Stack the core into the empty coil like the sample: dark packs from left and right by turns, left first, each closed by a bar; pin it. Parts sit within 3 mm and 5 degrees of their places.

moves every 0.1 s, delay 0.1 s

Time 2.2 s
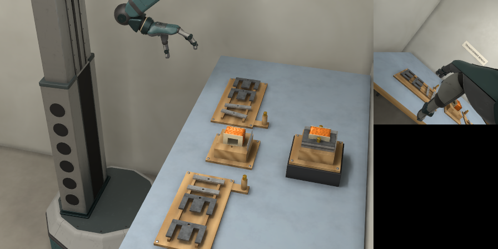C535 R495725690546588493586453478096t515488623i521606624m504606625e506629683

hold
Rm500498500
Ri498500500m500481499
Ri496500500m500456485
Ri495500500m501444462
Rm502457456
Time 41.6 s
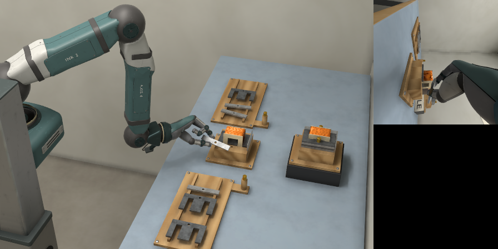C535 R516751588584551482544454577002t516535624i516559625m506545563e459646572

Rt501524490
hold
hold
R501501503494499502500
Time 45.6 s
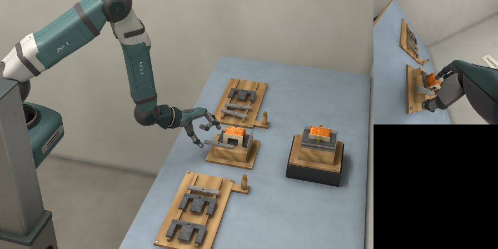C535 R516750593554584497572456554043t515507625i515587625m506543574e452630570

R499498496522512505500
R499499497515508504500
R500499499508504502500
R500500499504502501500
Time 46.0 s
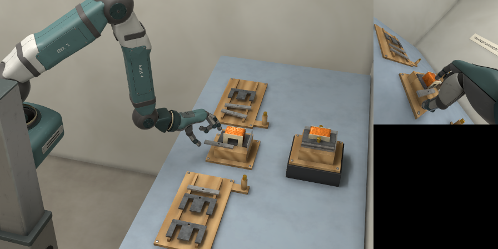C535 R515749592549586514581449529043t515507625i515587625m506543574e453631569

R500500499502501501500
hold
R500500500
hold
hold
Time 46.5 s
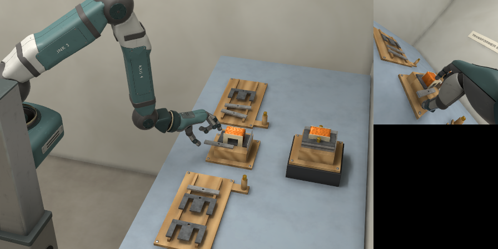C535 R515749592548586515582449526043t515507625i515587625m506543574e453631568

R498500511503498490500
R496500520506496483500
R500502517506497485500
R507502507503499492500
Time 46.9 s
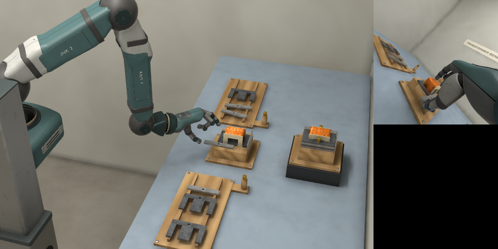C535 R515749597560578521573437526043t515507625i515587625m506543574e455637571

R511501500501501496500
R512500498
R512499498
R511500497500502500500
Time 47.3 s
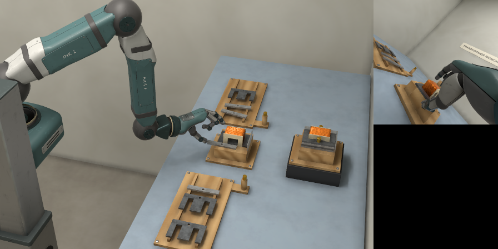C535 R520749597564574521570433525043t515507625i515587625m506543574e458641572

R512500496
R512500496500502500500
R511500496
R511500497500501500500
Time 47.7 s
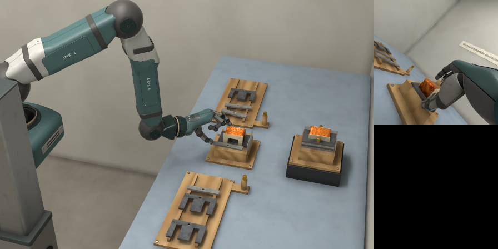C535 R525749595564574520570433523043t515507625i515587625m506543574e458642570

R507500498
R502499498500501500500t501500499
R496498492
R494497485500502500500
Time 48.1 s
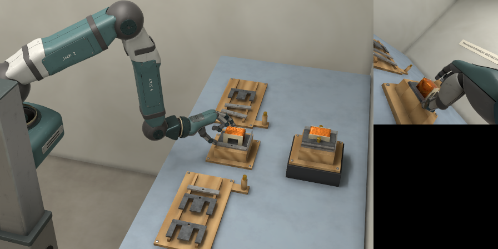C535 R526749594564574519571433522043t515507624i515587625m506543574e458642569

R506498481500504500500t500499500
R521499481501505500500
R529501486500504500500
R528502491500503500500
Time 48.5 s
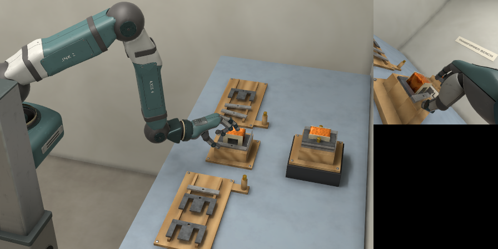C535 R531748587565574516572433518044t516506624i515587625m506543574e459642566

R520502499
R512501505500500500500
R506500507500499500500
R502500506
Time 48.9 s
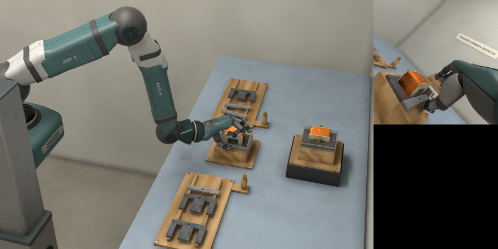C535 R538749587565574516572433517044t515506624i515587625m506543574e461644565

R501500504500499500500
hold
R500500501
R500500501t500501500
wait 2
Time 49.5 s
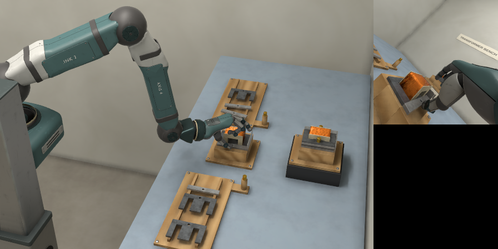C535 R539749589565574516572433518044t514506624i515587625m506543574e461644565

R497489495500501500500
R493478490t502501501
R488466484500502499500
R483463478500503499500
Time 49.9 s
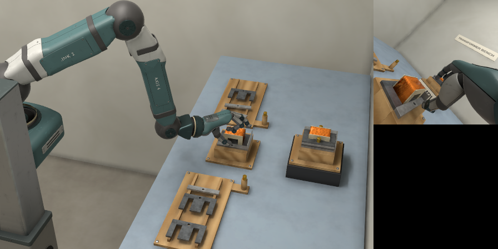C535 R537743586565574515572433517043t515507624i515587625m506543574e459640564

R477476464500506499500t500499500
R472494451500508499500
R470504444500510499500
R470507442500511499500
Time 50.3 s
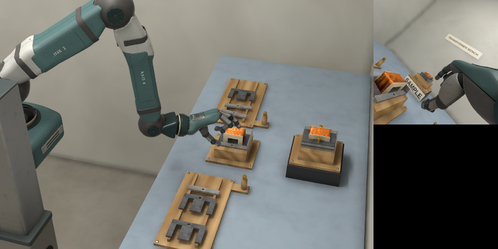C535 R526735570568573509572432510044t515506625i515587625m506543574e454629557

R469507441500512499500
R469507441500513499500
R469508441500513499500
R470508443500513498500
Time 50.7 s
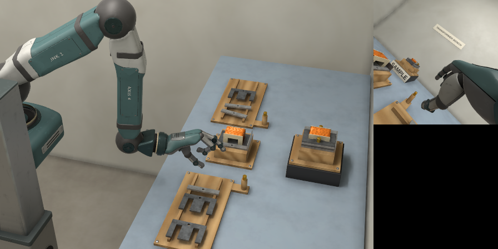C535 R513737547569572498572431498044t515506625i515587625m506543574e456630546

R474506450500512498500
R479505459500510499500
R486504472499507500500
R492503483499504500500
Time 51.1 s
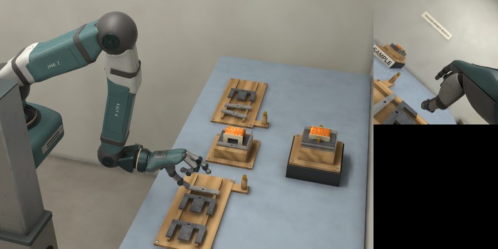C535 R502740527569571487569429486044t515506625i515587625m506543574e457635532

R496501491500502500500
R498500495
R499500497500501500500
hold
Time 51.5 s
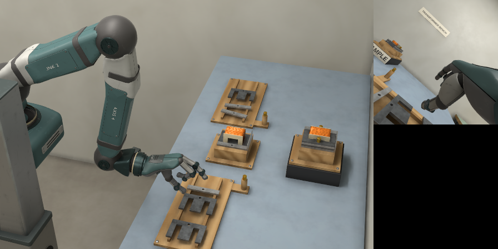C535 R501740525569571485569429485044t515506625i515587625m506543574e457635530

hold
hold
R503500502492497509500
R505500503484494518500
R504499504479491522500
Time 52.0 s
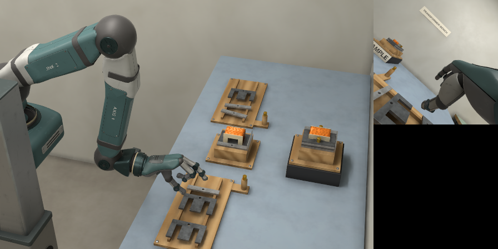C535 R502740524566573483572432488044t515506625i515587625m506543574e456633531

R504500504478489524500
R505500505478486525500
R505500505479484525500
R504501505479483524500
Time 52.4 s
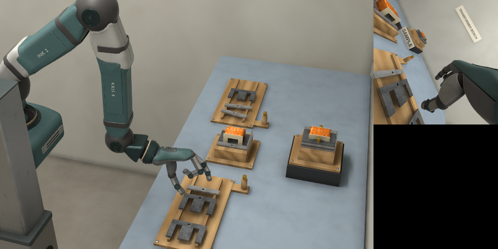C535 R503741525543584467590461518044t515506625i515587625m506543574e446619535

R504501504480481523500
R505502504482480523500
R504502504483479523500
R503502505484477523500
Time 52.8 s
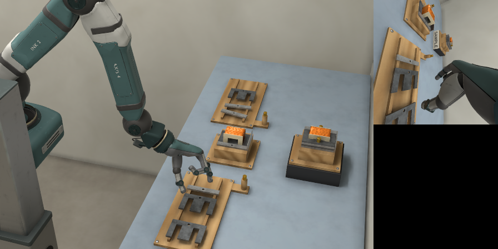C535 R504742526525584451588502548044t515506625i515587625m506543574e439611539

R503502505485476523500
R503502504487475522500
R503502503488474522500
R503502503490473522500
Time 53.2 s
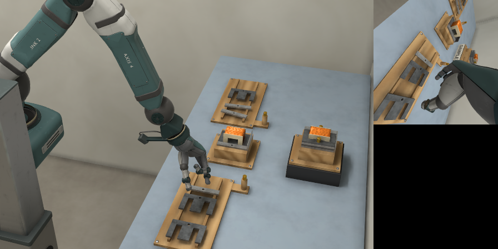C535 R505742527517579441560539570044t515506625i515587625m506543574e439611541

R502502503492473521500
R502502502494472521500
R502502502495472521500
R502501501497472521500
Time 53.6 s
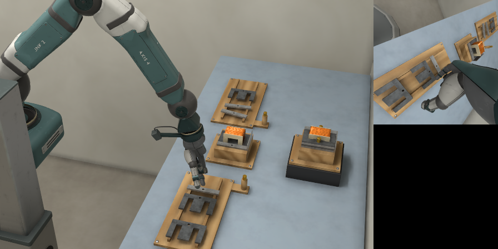C535 R506743528518577439508561579044t515506625i515587625m506543574e444616542

R502501501499471521500
R503502501501471521500
R503504501503471521500
R503506500506472521500
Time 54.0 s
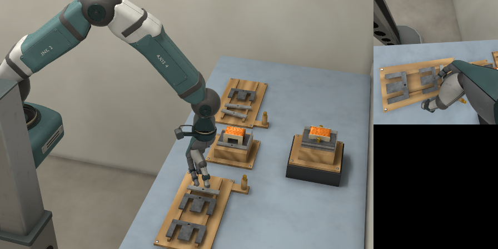C535 R508744529518583447458555572044t515506625i515587625m506543574e451624542

R503510500508473521500
R504514500510473521500
R504518501512474521500
R504521501513477519500
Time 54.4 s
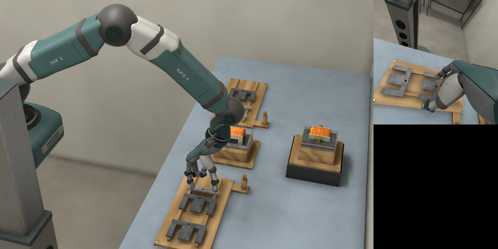C535 R509749529510593464419528552044t515506625i515587625m506543574e461640541

R504521501513481517500
R503516501510487512500
R501511501506492507500
R500506501503496503500
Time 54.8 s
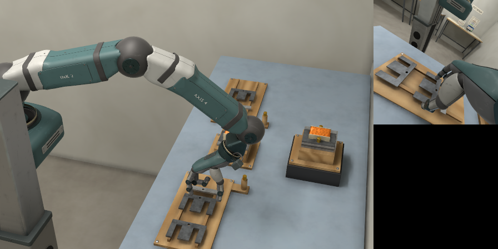C535 R510756530497598480406504534044t515506625i515587625m506543574e466655540

R500503500502498501500
hold
R500500500500500500500
hold
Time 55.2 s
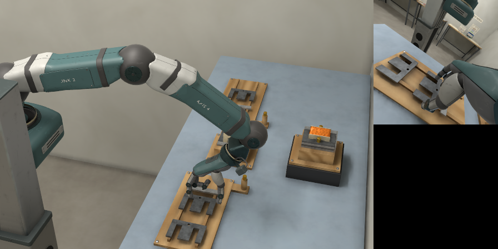C535 R510758530494598483405500530044t515506625i515587625m506543574e467658540

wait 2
R501506500
R501513500
R500515500
R500512500
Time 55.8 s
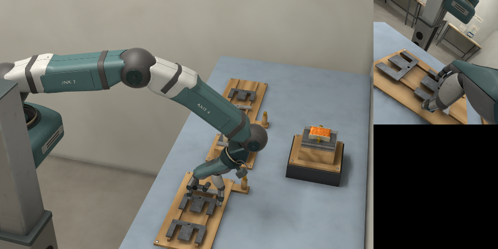C535 R510762530494598483405500530044t515506625i515587625m506543574e467662540

R499506500
hold
R500500500
Rt500503500i500494501
hold
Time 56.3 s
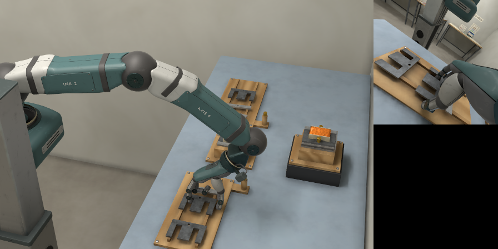C535 R510763530494598483405500530045t515506625i515588625m506543574e468663540

Rt500503500i500499500
Rt499503500
Rt500503500i501498500
Rt500510500i501489500m500500497
